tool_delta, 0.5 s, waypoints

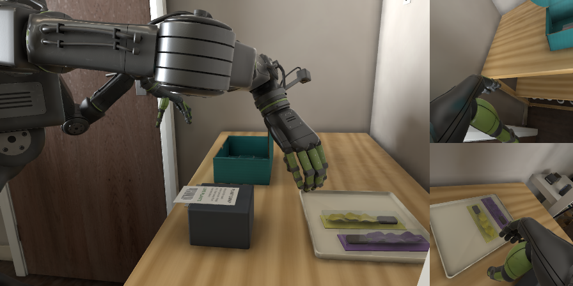R 172 253 635, 12 98 17, 46 9 -88, 64, tips 15 7 125, 21 87 126, 4 86 125, -13 87 122, -28 89 109. L -156 253 1163, 0 100 0, -90 0 -43, 96, tips 15 12 123, 21 -106 124, 4 -106 125, -13 -107 122, -28 -104 102. Base. Camera 347, -1 28 96, 100 3 0

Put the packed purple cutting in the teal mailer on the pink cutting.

R542654504477506556501t500499499i500500500m500501500r500500500l500499500 L500500500500500500500
